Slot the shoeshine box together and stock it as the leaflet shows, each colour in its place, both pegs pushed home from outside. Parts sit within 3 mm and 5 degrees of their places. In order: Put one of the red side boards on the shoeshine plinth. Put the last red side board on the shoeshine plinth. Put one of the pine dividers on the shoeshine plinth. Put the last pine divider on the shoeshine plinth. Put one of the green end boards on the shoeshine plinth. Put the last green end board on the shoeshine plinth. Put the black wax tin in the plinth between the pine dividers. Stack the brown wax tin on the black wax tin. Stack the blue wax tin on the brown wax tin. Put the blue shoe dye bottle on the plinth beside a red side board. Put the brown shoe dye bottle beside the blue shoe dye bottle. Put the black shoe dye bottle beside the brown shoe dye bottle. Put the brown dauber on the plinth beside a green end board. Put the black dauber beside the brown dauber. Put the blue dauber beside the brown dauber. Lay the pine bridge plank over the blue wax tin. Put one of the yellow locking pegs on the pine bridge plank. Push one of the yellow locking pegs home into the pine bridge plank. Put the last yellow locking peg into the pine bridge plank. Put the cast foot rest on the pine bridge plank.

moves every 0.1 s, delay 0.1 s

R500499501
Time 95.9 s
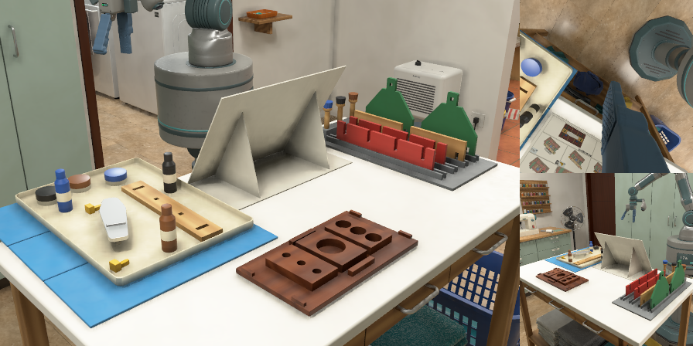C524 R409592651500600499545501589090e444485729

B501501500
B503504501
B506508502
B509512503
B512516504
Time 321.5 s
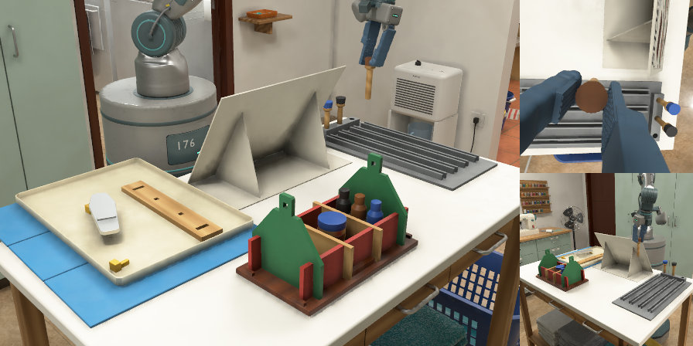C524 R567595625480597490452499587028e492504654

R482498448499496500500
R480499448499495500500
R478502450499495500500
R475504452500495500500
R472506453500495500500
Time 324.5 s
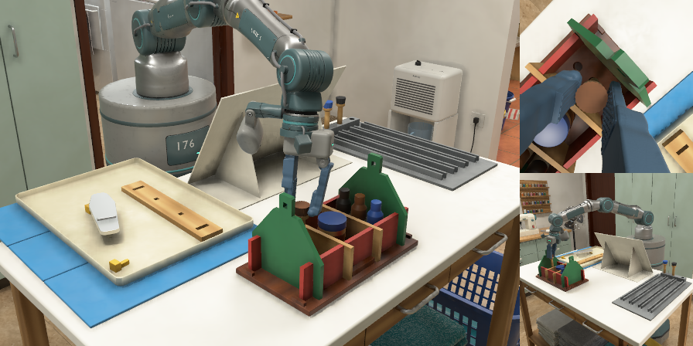C524 R515631490493597477404500528028e474549587

hold
hold
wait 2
R500498504
hold
R500498503
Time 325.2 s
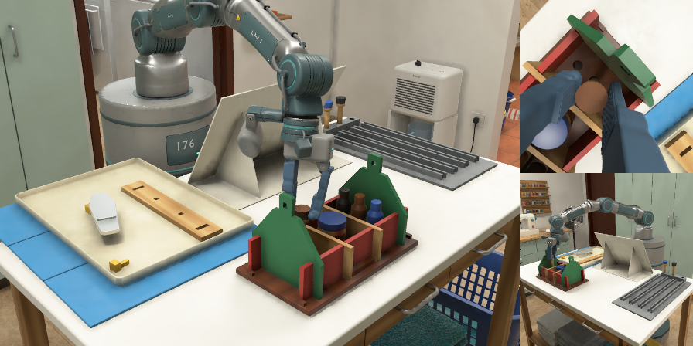C524 R515632491494597477404500528028e474549587

hold
hold
R500499501
R500500500
hold
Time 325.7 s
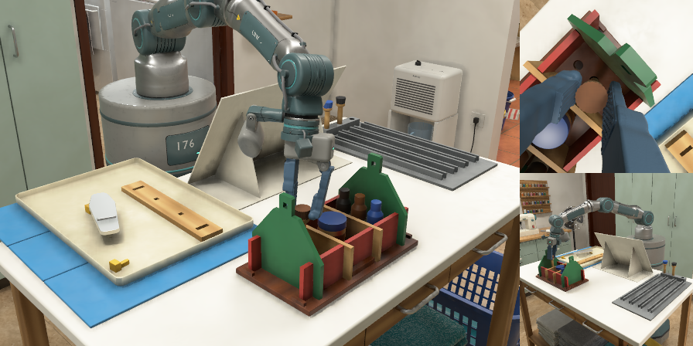C524 R515632490493597477404500528028e475550587

R500500502
R500500502
R500501502
R500503502
R500503502
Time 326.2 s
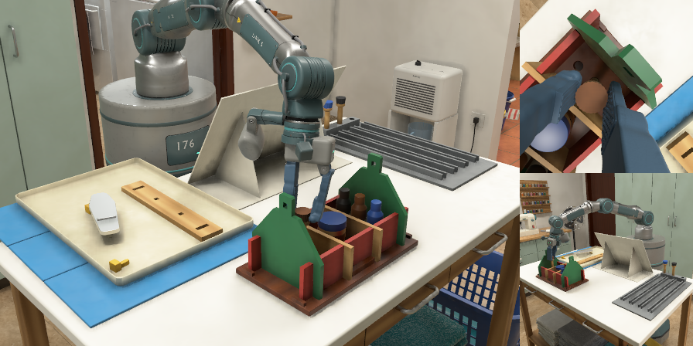C524 R515633490494597477404500528028e475551587

R499504502
R499505502
hold
hold
hold
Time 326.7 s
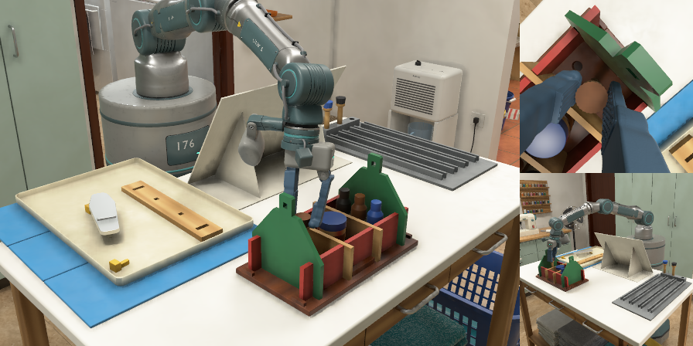C524 R515636490494597477404500528028e475552586

R500503502
R500506502
R500506502
R499503502500500500515
R499501502500500500510
hold
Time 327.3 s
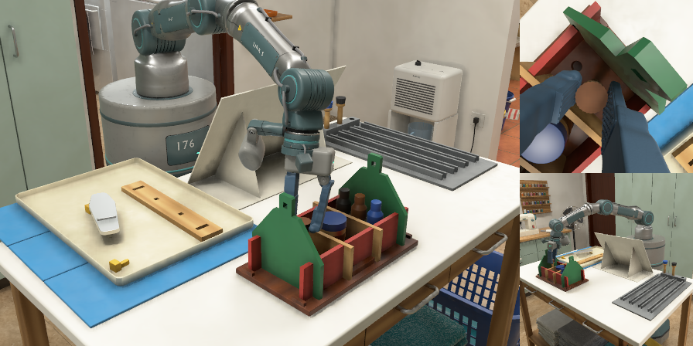C524 R515639490493597478404500528039e475553586

R500498502
hold
hold
hold
R498496502
R497493503
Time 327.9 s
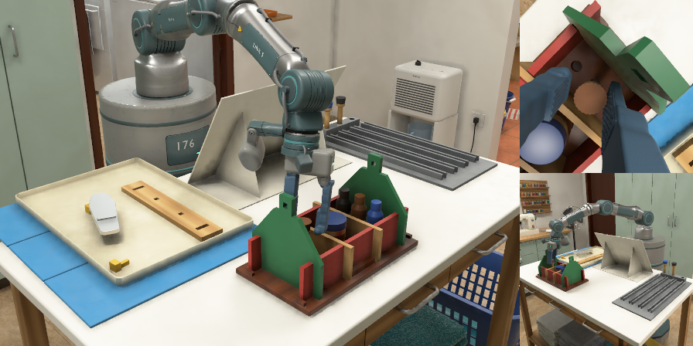C524 R515639490493597478404500528038e475553586

R498484503
R500475504500500500504
R503468513500499500500
R505466525501499500500
R508467538501498499500
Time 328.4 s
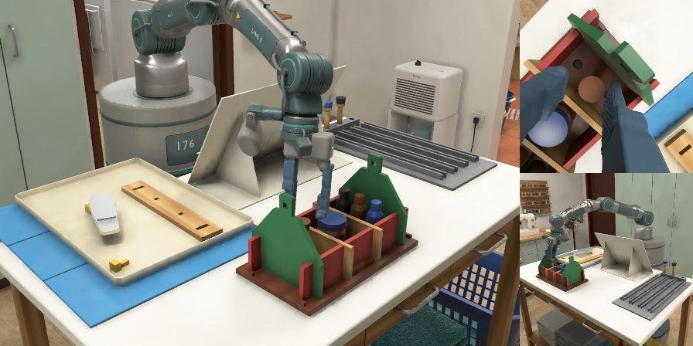C524 R516628493494597478404500527042e474541591

R510470546502498499500
R511471550503498500500
R511472549503498500500
R512473549503498500500
R511473550503498500500
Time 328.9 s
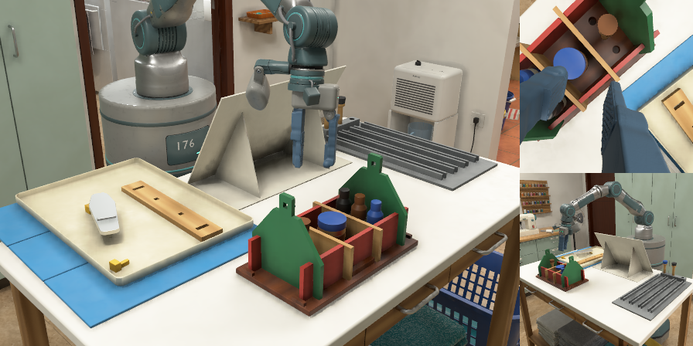C524 R521613517496598480403501523042e473517607

R511473550503498500500
R511473550503498500500
R512474550503498500500
R512474550503498500500
R512474550503498499500
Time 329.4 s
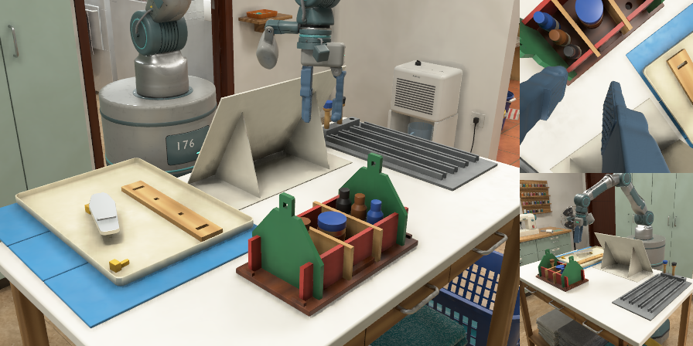C524 R527599544497599484402500519042e470502624

R511475550503498499500
R511476551
R511477551502499500500
R512478551503498500500
R511479551
